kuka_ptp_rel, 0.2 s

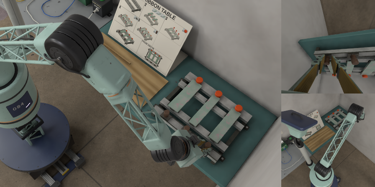R joints -11 51 91 70 37 -119, 942 376 90, 21 62 -75, -95 31 -1, 31. Torso joints 165. Base. Camera 1019 -207 1349, -31 41 -86, 75 66 5

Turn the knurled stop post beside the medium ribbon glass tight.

PTP_REL {A1 0.07, A2 -0.01, A3 0.06, A4 0.03, A5 0.04, A6 -0.11}
GRIP(28.8)
